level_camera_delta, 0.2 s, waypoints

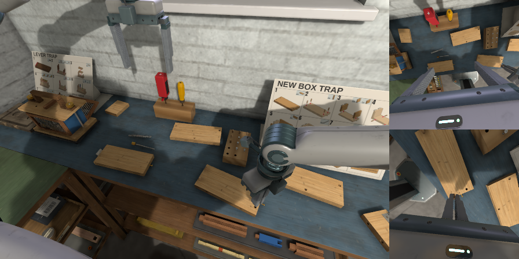R 168 574 265, 0 100 0, 89 0 46, 6. L -149 260 536, 0 100 0, 96 0 -29, 128. Base. Camera 636, -3 70 71, 100 4 0

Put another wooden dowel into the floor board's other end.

R501509499500500500494 L500500500500500500500 B500500500
